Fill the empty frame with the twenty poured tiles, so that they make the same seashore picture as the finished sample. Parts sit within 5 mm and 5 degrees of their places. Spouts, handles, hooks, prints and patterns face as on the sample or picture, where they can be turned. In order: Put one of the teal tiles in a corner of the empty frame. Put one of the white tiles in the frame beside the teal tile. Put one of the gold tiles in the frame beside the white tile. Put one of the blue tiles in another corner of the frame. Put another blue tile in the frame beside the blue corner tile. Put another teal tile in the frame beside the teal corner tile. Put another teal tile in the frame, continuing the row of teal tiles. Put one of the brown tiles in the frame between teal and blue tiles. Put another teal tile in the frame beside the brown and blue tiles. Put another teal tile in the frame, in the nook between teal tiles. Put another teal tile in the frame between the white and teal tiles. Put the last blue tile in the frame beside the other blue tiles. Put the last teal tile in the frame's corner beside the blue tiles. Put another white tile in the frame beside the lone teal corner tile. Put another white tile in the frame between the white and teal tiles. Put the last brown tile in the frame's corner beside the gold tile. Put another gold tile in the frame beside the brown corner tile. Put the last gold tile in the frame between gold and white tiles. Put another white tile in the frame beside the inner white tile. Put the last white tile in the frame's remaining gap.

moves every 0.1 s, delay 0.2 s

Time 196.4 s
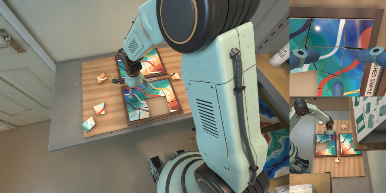C561 R485655347502600500529500596059t500462640i532519639m468519639e521525299

R440500528500517501500
R440501528500517501500
R441502528501517501500
R445505526501516501500
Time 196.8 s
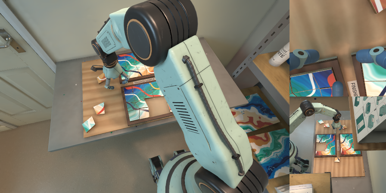C561 R459655359502600499553500585059t500462640i533519639m468519639e507539306

R452509523501514501500
R466514516501510501500
R480516510501506501500
R490511505
